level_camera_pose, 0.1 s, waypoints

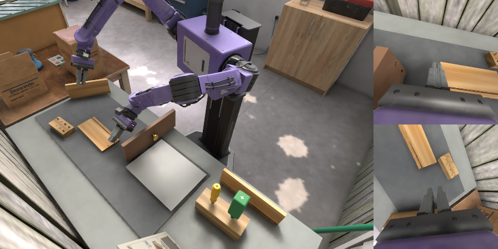R -498 686 891, -18 84 -52, -76 -46 -47, 13. L -302 785 617, -55 59 -59, -73 -1 68, 0. Base. Camera 1624, 3 74 67, 100 -4 0
R376671473482584448424454453013 L424696404445559441427499568000 B500500500

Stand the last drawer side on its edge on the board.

R376672469478580444415456470009 L425696404446560441426500568004 B500500499
